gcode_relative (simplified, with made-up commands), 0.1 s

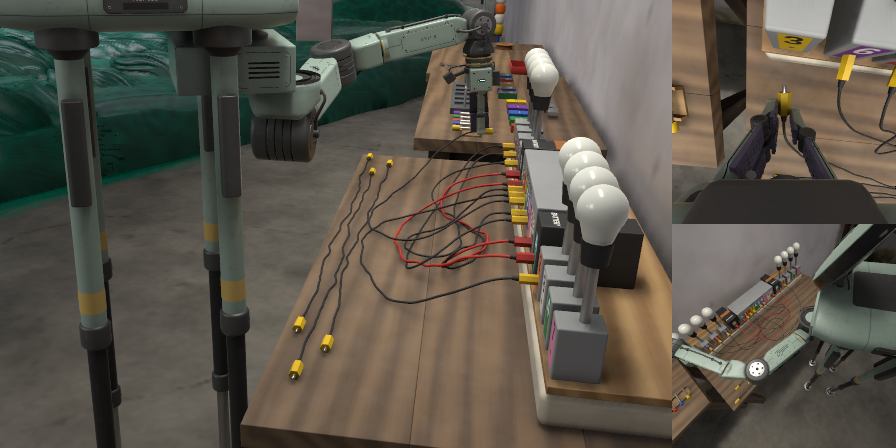R 778 314 115, 10 -4 -99, -30 -95 0, 14. Base. Camera -55 -1389 588, 25 90 -37, 97 -26 2

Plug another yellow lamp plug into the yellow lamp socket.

G91 G1 X5.3 Y-2.7 Z-4.3 A0.2 B-0.2 C-1.7 S0.2
